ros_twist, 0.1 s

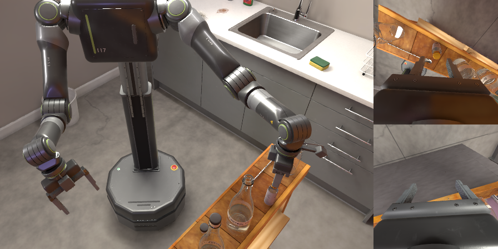R 657 -89 88, 15 35 -92, -63 76 19, 101. L 633 527 147, 0 -1 -100, 92 -38 0, 55. Camera 1189 223 937, -71 3 -71, 3 100 0

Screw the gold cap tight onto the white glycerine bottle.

right_twist: {linear: {x: 0.000, y: 0.000, z: 0.000}, angular: {x: 0.00, y: 0.00, z: 0.00}}
right_gripper: {position: 0.101}
left_twist: {linear: {x: 0.002, y: -0.002, z: -0.075}, angular: {x: 0.00, y: 0.00, z: 0.00}}
left_gripper: {position: 0.048}
